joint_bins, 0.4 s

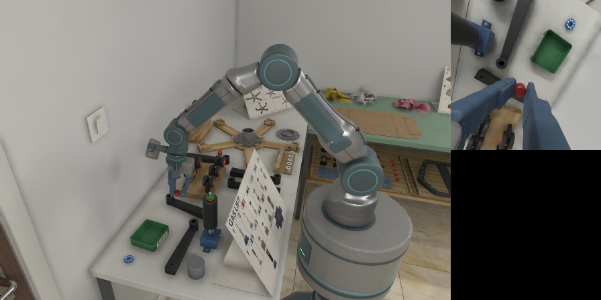R joints 10 36 97 0 40 90, 625 -100 156, 11 -2 -99, 98 -16 11, 20. Torso joints 164. Base. Camera 446 853 908, 0 -86 -52, -100 -1 1

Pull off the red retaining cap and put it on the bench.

133 166 109 129 110 122 28 128 128 128 128
